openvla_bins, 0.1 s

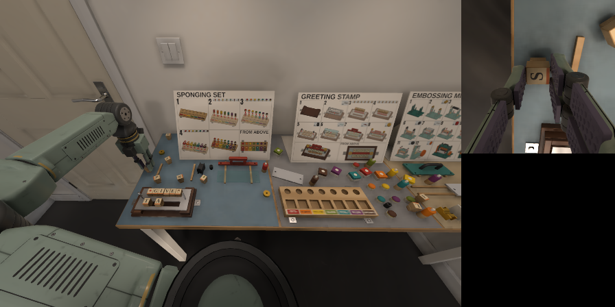R -355 49 648, 0 70 72, 100 -5 4, 24. Base. Head 0 46. Camera 540, 0 -70 -72

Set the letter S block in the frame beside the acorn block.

128 128 128 128 128 128 37 128 128 128 128 128
